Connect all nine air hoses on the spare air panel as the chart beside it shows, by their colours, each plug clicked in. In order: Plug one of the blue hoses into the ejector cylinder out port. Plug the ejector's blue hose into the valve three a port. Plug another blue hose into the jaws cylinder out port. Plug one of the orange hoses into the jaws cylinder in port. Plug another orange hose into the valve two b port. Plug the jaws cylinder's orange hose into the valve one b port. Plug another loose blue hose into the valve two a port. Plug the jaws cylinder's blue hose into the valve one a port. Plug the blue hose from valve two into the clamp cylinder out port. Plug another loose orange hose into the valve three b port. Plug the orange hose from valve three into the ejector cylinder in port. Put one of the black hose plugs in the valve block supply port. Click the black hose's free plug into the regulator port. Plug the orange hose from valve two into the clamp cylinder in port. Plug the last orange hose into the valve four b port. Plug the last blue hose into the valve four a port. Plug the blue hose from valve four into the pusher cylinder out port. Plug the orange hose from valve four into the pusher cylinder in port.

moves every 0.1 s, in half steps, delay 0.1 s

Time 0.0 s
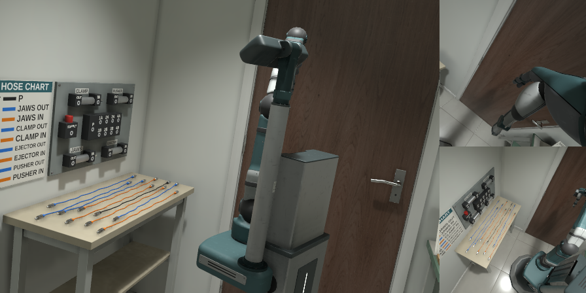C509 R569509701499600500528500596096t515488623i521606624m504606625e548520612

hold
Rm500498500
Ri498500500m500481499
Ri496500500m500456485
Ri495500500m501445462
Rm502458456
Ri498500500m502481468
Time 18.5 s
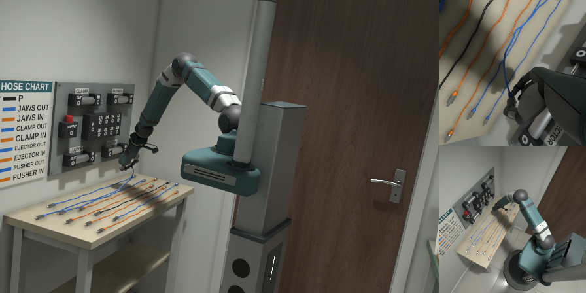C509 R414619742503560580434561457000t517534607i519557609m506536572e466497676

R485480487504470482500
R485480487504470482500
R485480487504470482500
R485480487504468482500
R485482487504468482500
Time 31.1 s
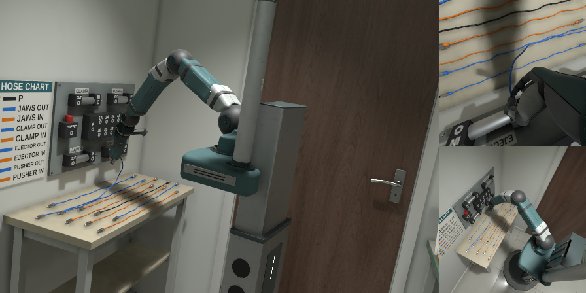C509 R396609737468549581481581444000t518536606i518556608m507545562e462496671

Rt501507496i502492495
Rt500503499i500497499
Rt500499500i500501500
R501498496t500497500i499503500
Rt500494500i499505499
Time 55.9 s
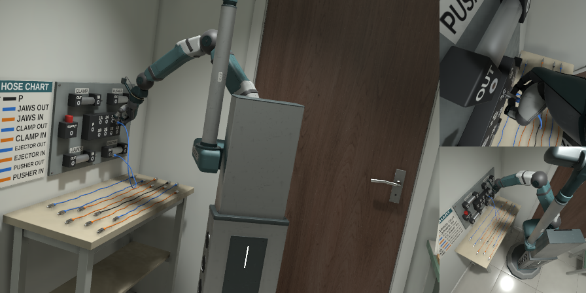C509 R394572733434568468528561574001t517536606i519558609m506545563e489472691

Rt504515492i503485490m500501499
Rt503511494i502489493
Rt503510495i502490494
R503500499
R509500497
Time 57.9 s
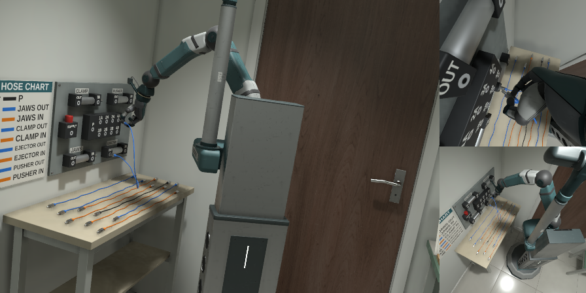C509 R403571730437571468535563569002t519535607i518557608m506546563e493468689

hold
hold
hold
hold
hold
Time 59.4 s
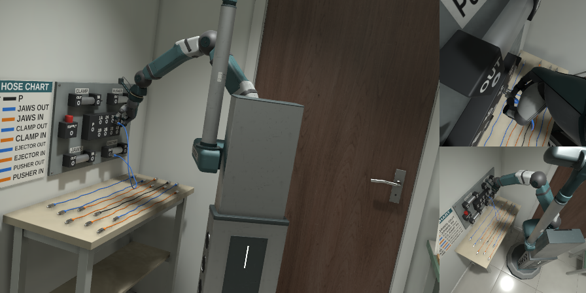C509 R396573732445574461526559576002t519535607i518557608m506546563e487473692

R491500503t501513492i503488492
R491500503t501515491i503486491
Rt503517490i504484489
Rt503519489i504482488
Rt504520487i505480486
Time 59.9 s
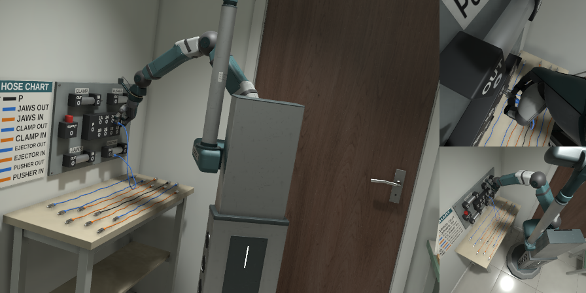C509 R395573732445574461526559576001t517536606i518557608m506546563e487474692

hold
R493498502
R498498499
R503498499
R504504495t502519489i504482488
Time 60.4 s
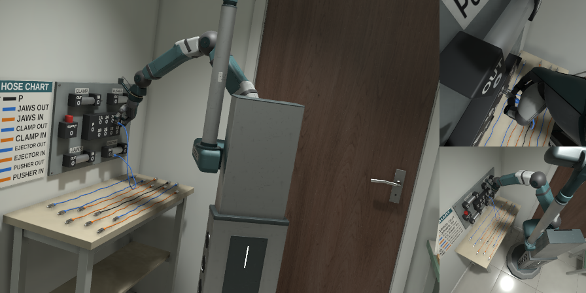C509 R395572732445574461526559576001t518536606i518557608m506546563e487473692

R502504494t502517490i504484489
R499504497t502513493i503487492m500500499
R495502503t501509495i502490494
R492500504
Rt502512494i503488493
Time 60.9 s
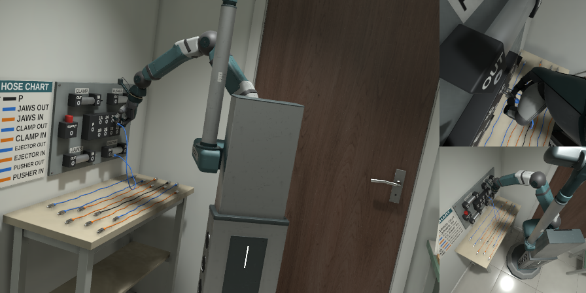C509 R395573731445574461526559576001t518535606i518557608m506546562e487474692

R491500501t502514492i503487491m500500501
Rt503516491i503485490
Rt504518490i502483488
R495498503t505520489i504481487
Rt505520488i505481486
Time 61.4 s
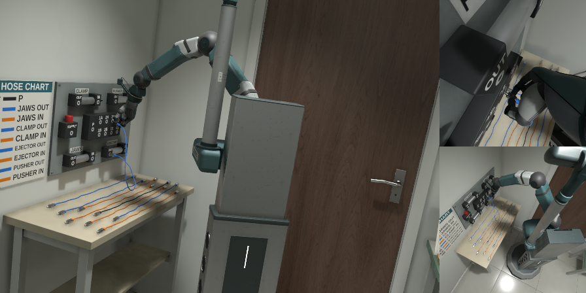C509 R395573731445574461526559576001t516535606i518557608m506546563e486474692

hold
R499498502
R504500499
R505502497
R503504499i504481487
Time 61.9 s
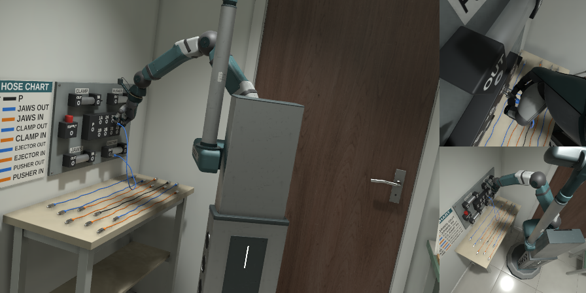C509 R395573731445574461526559576001t518536606i518557608m506546563e487473692

R498504499t502516491i503485490m500500499
R496502501t502512494i502488493m500500498
R493500502t502509495i502490494m500500499
R492498504t502511494i499488492
Rt504514492i497487491m500500501
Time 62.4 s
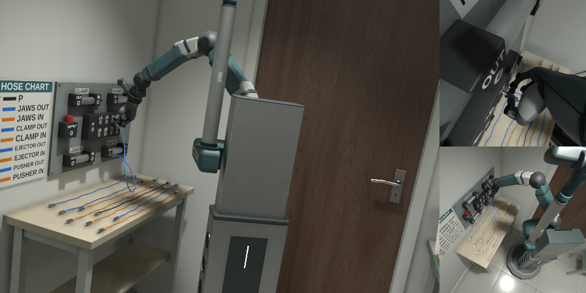C509 R395574731445574461526559576001t517535606i524556608m506546561e486474692

R495498503t505516491i498485490
Rt505518489i496484489
Rt506520488i502481487
Ri504481486
hold
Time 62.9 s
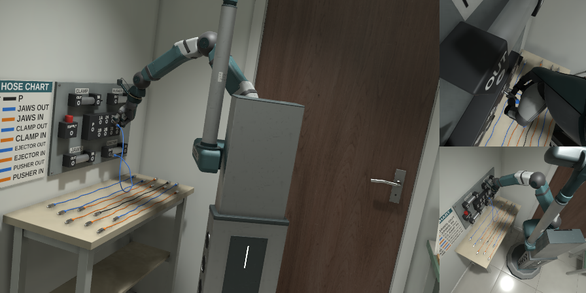C509 R394574731445574461526559576001t517535606i519557608m506546562e486474692

R497496503t506521487
R498494506
R497492508
R496490507
R496494505t504519489i504483488
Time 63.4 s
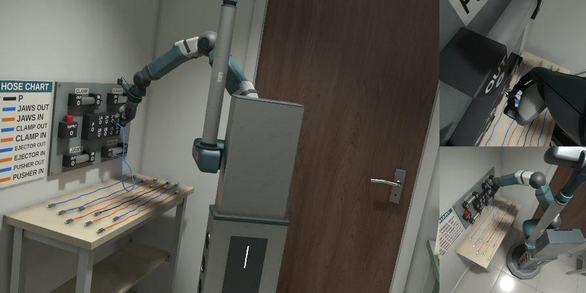C509 R394573732445574461526559576001t518535606i519557608m506546562e486474692

R492496506t504520487i504481486
R487496506t504521487
R485496506
hold
hold
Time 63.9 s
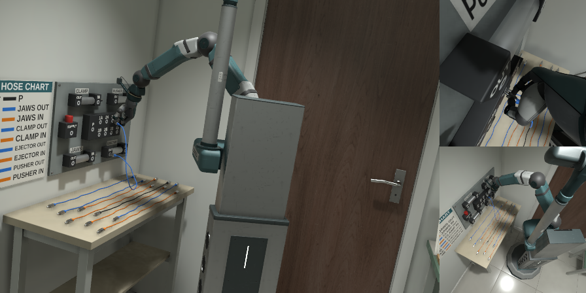C509 R394573732445574461526559576001t517536606i518557608m506546562e486475693

R490496505
R494496504
R497496503
hold
hold
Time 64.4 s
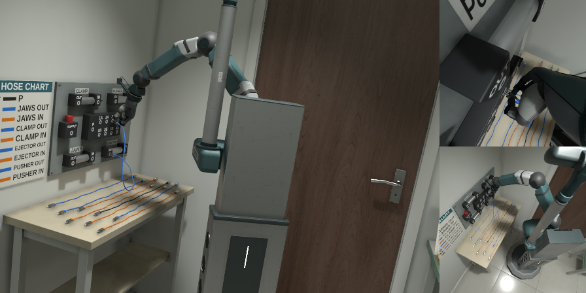C509 R394573732445574461526559576001t517536606i519557608m506546562e486474693

hold
hold
hold
hold
hold
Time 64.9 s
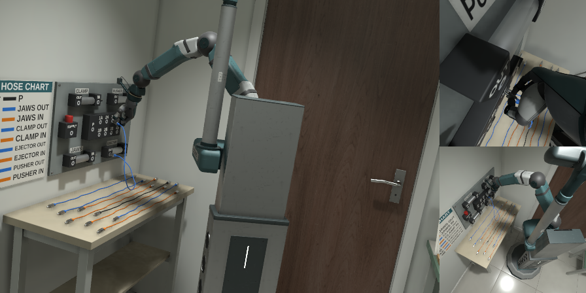C509 R394573732445574461526559576001t517536606i519557608m506546562e486474693

hold
R497498503t504516491i503485490
R497498501t502506497i501494497
Rt500499500i500501500
R500500500t500496501i500503500
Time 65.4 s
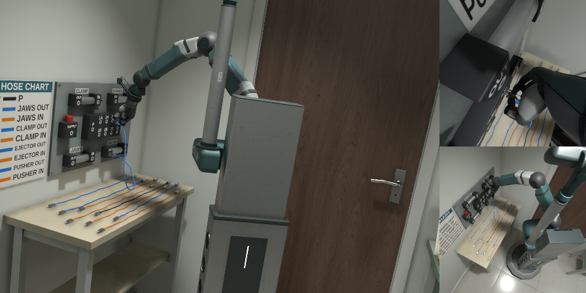C509 R394573732445574461526559576001t517535606i519557608m506546562e486474693

R506500500t500495501i500504500
R513498498t500497500i499504500m500500501
R518496498i499503500m500499505
R518498498m500498507
R511500497i500501499m500498507
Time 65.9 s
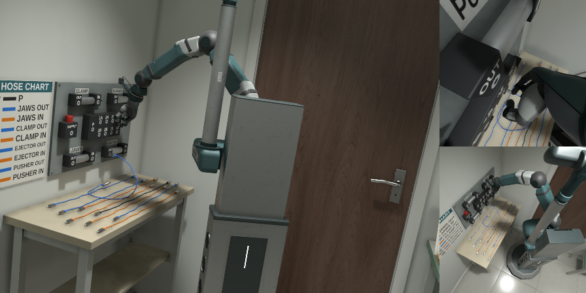C509 R397573732445574462526559576008t517531606i518562609m506545565e488472692

Rt501500500i500500499m500499507
hold
Rm500500502
Rm500501502
hold
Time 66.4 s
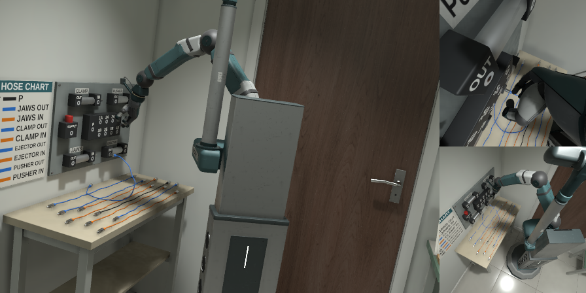C509 R398572732445574462526559576007t518531606i518563608m506543573e489472692

hold
hold
hold
R522500492500500500500t499492501i499508500
R543502485
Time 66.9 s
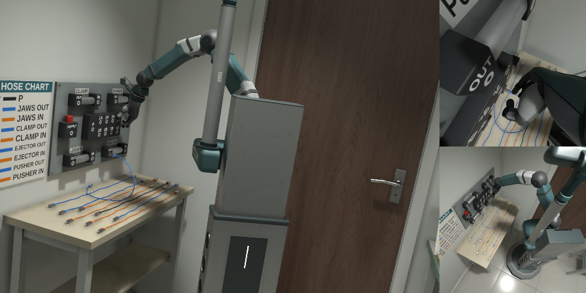C509 R398573731445574462526559576008t518531606i518563608m506544574e490471691

R558506477504492501500i499506500
R560514474508482501500t500498499
R544524477513474500500
R523528482515468501500
R514528484515466501500
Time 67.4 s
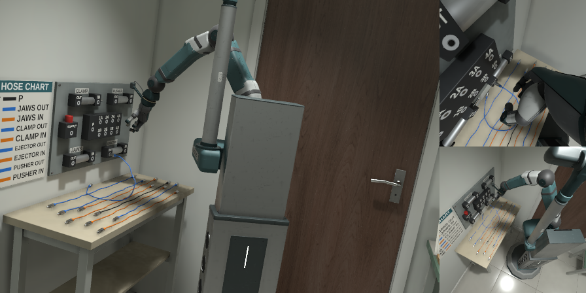C509 R412577725450577459513553584019t517524606i517570608m506544574e496466688

R512530483515466499500
R511528485517466499500
R511528485517466499500
R512528483517466499500
R512528483517466499500
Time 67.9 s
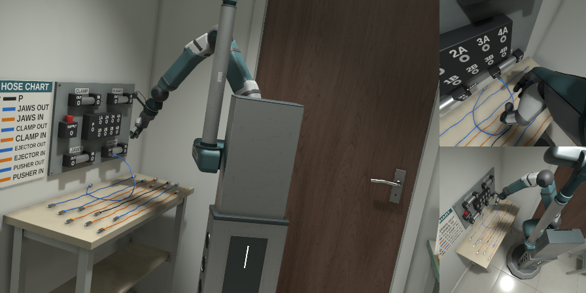C509 R415584721463583457487541590019t517524606i517570608m506544574e495467688

R512528483517466499500
R512528483519468500500
R510528482519468500500
R510528482519468500500
R512528483519468500500
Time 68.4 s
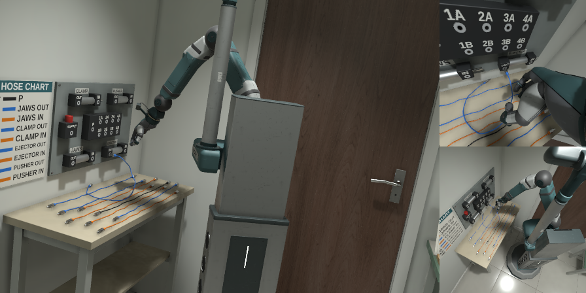C509 R419593717478590464456524586019t517524606i517570608m506544574e492469689

R513528481520468498500
R512526483520468498500
R510526484520468498500
R508524484520468498500
R507522485522470499500
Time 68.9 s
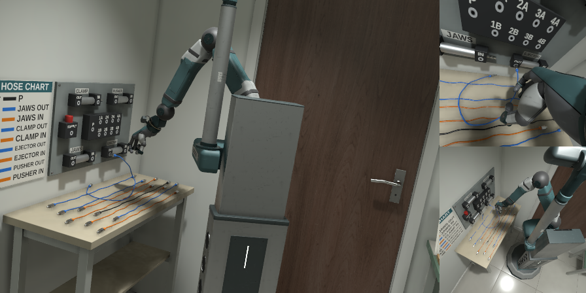C509 R422601713489597476431510572019t517524606i517570608m506544574e489471689

R506520489521470501500
R506520489522470499500
R506520489522470499500
R506518489522470499500
R506520489523470499500
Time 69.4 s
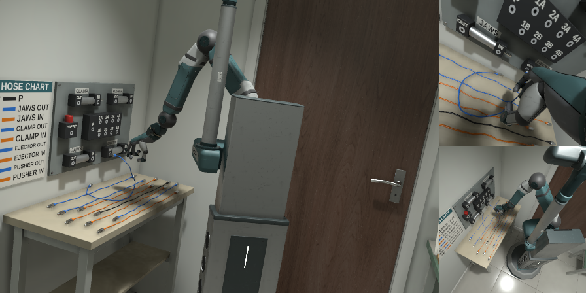C509 R424606711494600495413497549019t517524606i517570608m506544574e485474689

R506520489523470499500
R506520489524472498500
R506520489524472498500
R506520489524472498500
R508522488524472498500
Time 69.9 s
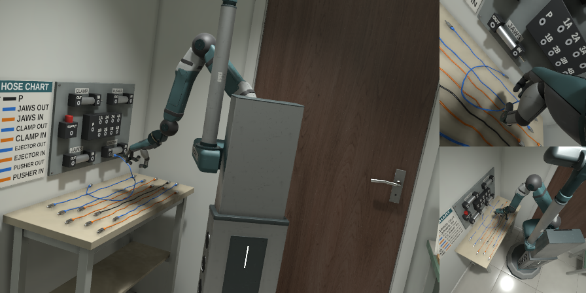C509 R426612709494599516403491522019t517524606i517570608m506544574e480478689

R508522490525472500500
R508520490525472500500
R508520490526472498500
R508524490526474498500
R505536497523478499500
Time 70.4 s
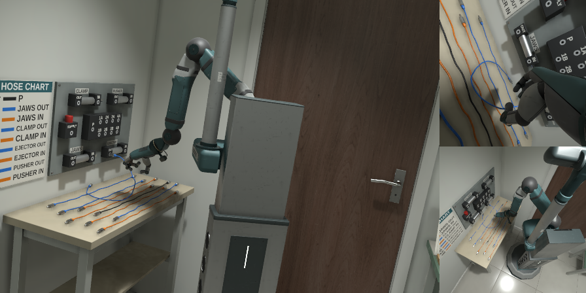C509 R428618707488592537401491492019t517524606i517570608m506544574e474484688

R502546507522482499500
R496548518
R495542521504500499500
R497526514
hold
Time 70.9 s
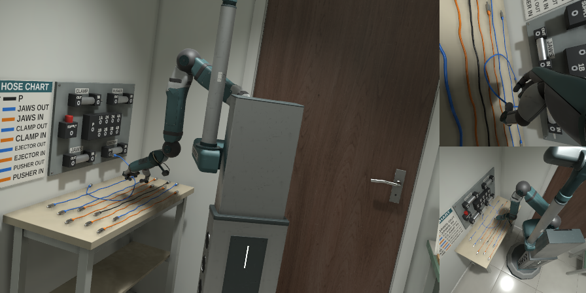C509 R427629711485587548402493482019t517524606i517570608m506544574e468495692

hold
hold
hold
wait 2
R498510506500502500500
R496520511
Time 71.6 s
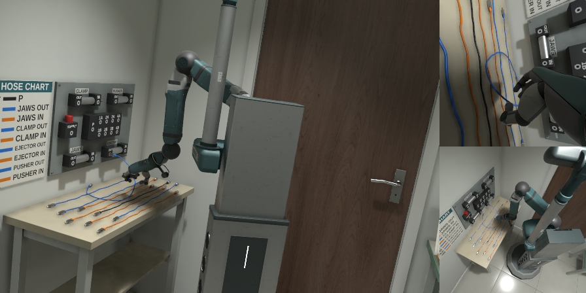C509 R427629711485587548402493482019t517524606i517570608m506544574e467496693

R495528515500504500500
R494530517
R497528516500504500500
R497522514
R497514508
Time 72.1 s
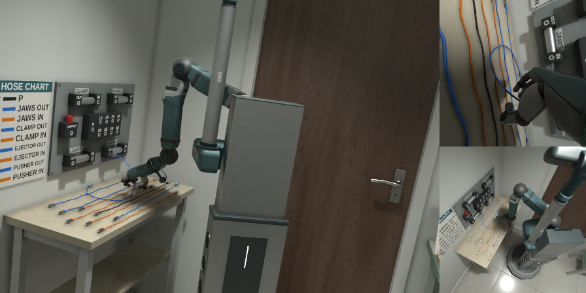C509 R426637715487587548401493485019t517524606i517570608m506544574e465504696

hold
hold
hold
Rt500505500i501495500
hold
Ri500495500
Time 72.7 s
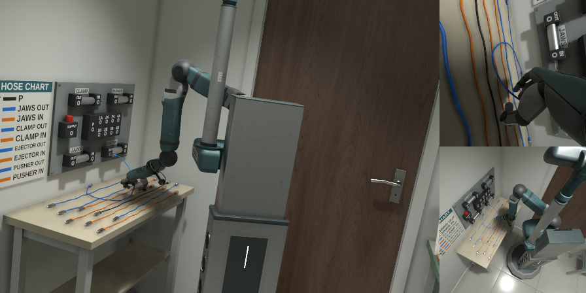C509 R426638715487587548401493485016t517526606i517568608m506544574e464504696

Ri500495500
Rt500501500i500495500
Rt500502500i500495500
Rt501503500i501495500
Rt501504500i501495500
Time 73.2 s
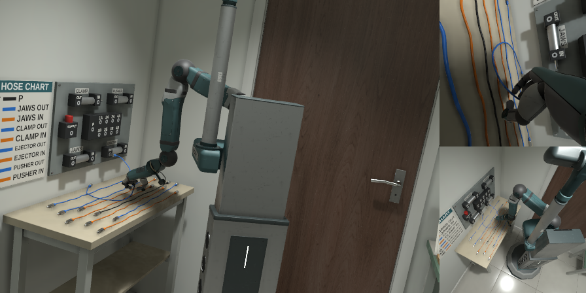C509 R426638715487587548401493485008t517530606i518561608m506544574e464504696

Rt500504500i501495500
Ri501495500
Rt499503500i500495500
Rt500503500i500495499
Rt500503500i500495499
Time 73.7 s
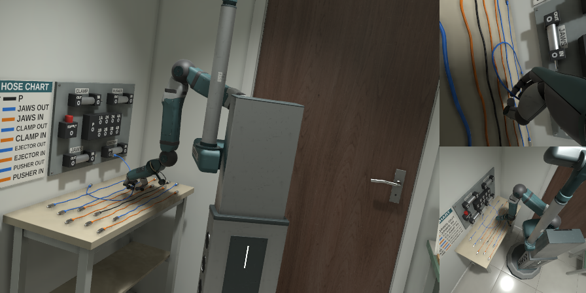C509 R426638715487587548401493485000t517535606i519553608m506544574e464504696

Rt500498500i501495499
Rt500499500i500499500
Rt500502499i500498499m500500499
Rt501506498i501497498m500500497
Rt501507497i501495497
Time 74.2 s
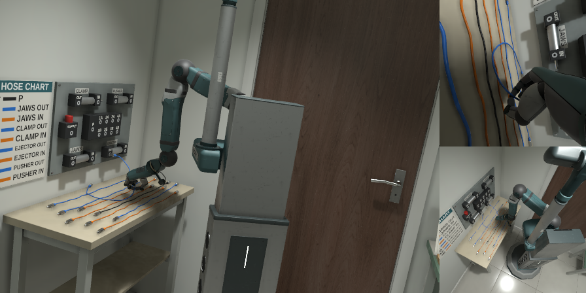C509 R426638715487587548401493485000t517536606i519549607m506544574e464504696

Rt501506498i501495497m500500497
R499496491494504500500t501506498m500500497
R496492473485508501500m500500497
R492488460477512501500i501495497m500500497
R489484450473514499500m500500497
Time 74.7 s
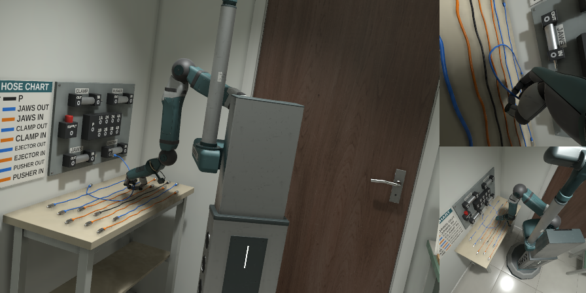C509 R425637711488590542401492490000t518538606i520548607m506544569e465502693

R487482445471516499500m500500497
R487482445471516499500m500500497
R484482446475514500500m500500497
R482478447477512501500m500500497
R480476447479510499500m500501498
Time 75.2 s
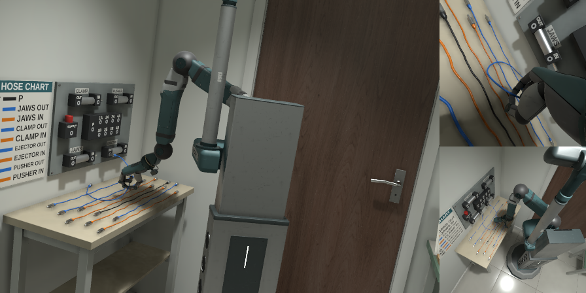C509 R422633696493598518401492506000t518538606i520548607m506544564e466494685

R477476448481508500500
R475476449482508502500
R474474451484506503500
R474472451487504502500
R472472453487504502500
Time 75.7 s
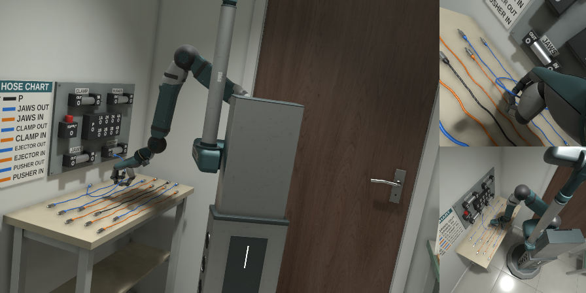C509 R415626682493600502401492515000t518538606i520548607m506545563e468489677

R472474453487504502500
R472474453489504503500
R473476455489502503500
R475478460491502501500
R482484471494502500500
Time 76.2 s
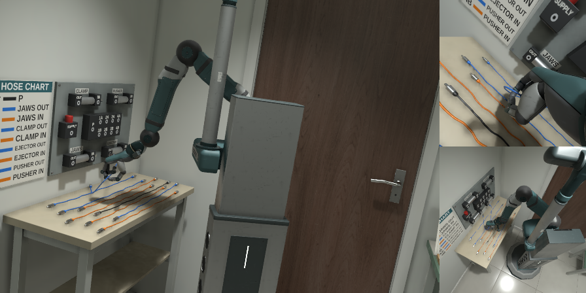C509 R407619670491599492402493519000t518538606i520548607m506545563e469485670

hold
R499498496
hold
hold
hold
R500500500500500500500
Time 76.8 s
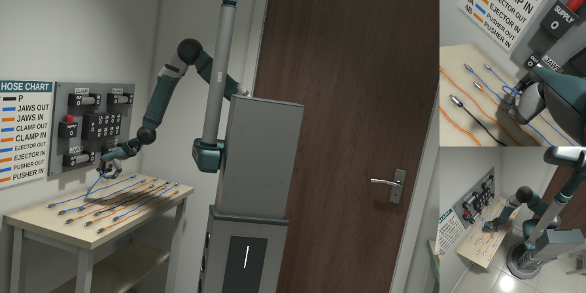C509 R406617667491599489402493520000t518538606i520548607m506545563e470485669

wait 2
R492494485497500501500
R482488466495500503500
R477484456493498502500
R474482451493498502500
R473482449491500501500
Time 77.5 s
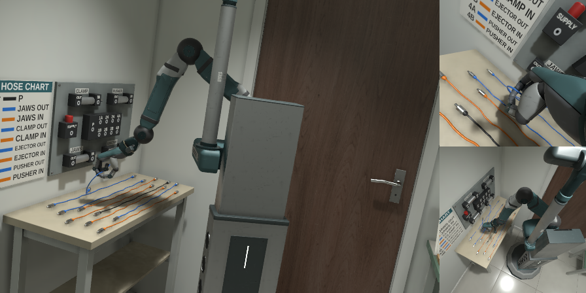C509 R402615660490598485402493519000t518538606i520548607m506545563e470484665

R471484448491500501500
R468486449493498502500
R467490449492498504500
R466494451492500504500
R466496451493500502500
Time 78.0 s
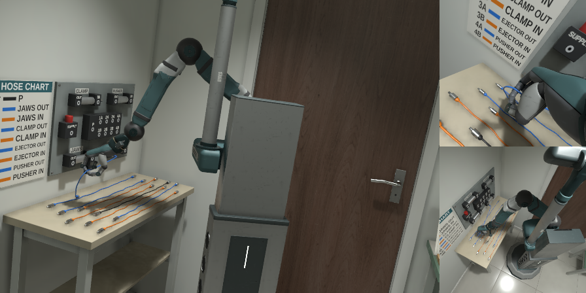C509 R393611646488597477402493519000t518538606i520548607m506545563e469486659

R463500452493500502500
R461502453493498502500
R459504452493498502500
R461506453493500502500
R463506458495500503500
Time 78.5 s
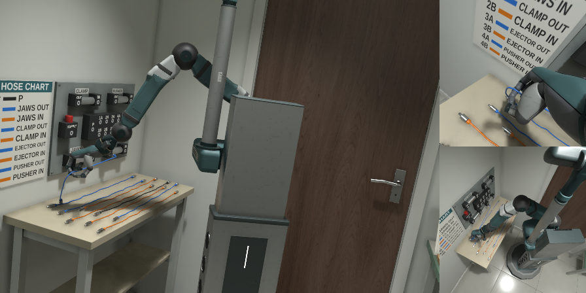C509 R383611633487595471402493520000t518538606i520548607m506545563e466492654

R470504465496500501500
R482502479
hold
hold
hold
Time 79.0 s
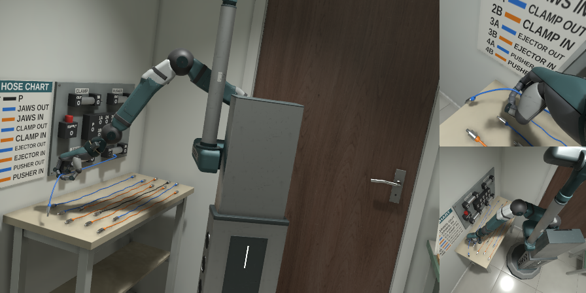C509 R377612627487594468402493520000t518538606i520548607m506545563e464495651

hold
hold
hold
hold
hold
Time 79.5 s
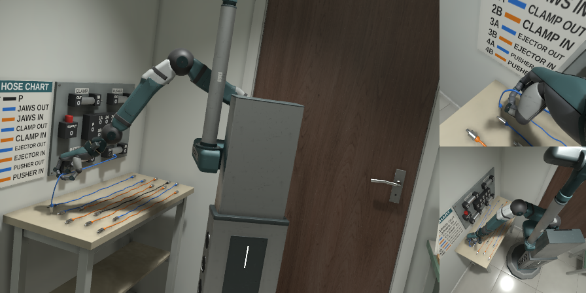C509 R377612627487594468402493520000t518538606i520548607m506545563e464495652

hold
hold
hold
hold
hold
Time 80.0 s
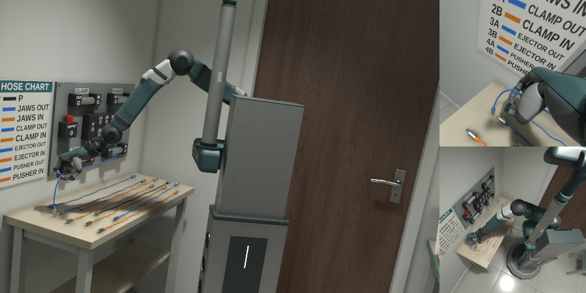C509 R377612627487594468402493520000t518538606i520548607m506545563e464495652

hold
hold
hold
hold
hold
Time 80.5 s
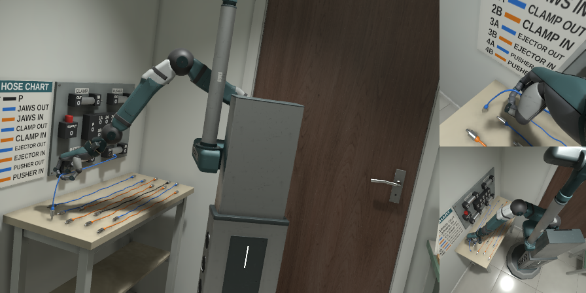C509 R377612627487594468402493520000t518538606i520548607m506545563e464495652

hold
hold
hold
hold
hold
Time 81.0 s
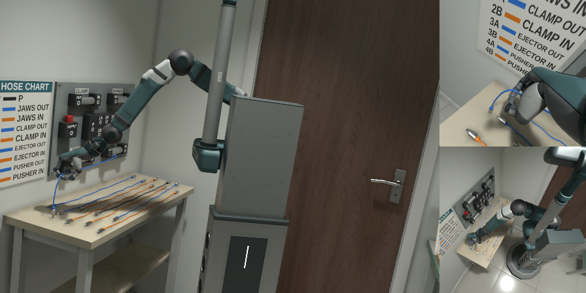C509 R377612627487594468402493520000t518538606i520548607m506545563e464495652

hold
hold
hold
hold
hold
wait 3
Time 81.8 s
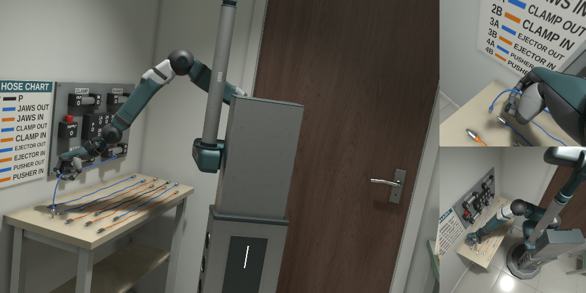C509 R377612627487594468402493520000t518538606i520548607m506545563e464495652

hold
hold
hold
hold
hold
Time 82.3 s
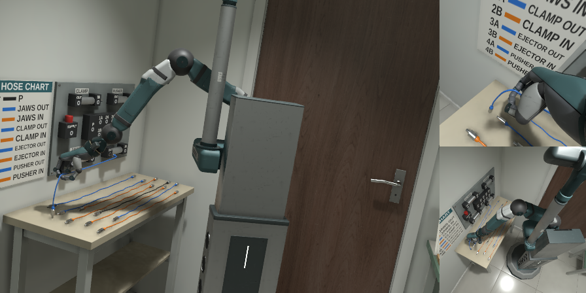C509 R377612627487594468402493520000t518538606i520548607m506545563e464495652

hold
hold
hold
hold
hold
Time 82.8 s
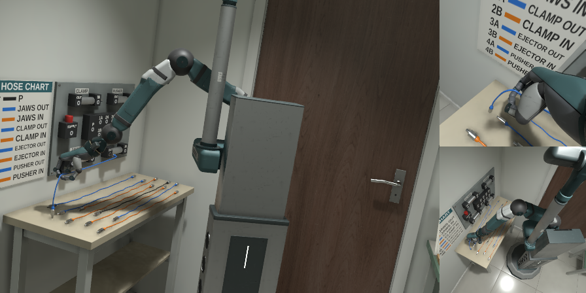C509 R377612627487594468402493520000t518538606i520548607m506545563e464495652

hold
R487492494
R473486487499500502500
R467492485497500501500
R468502483496502501500
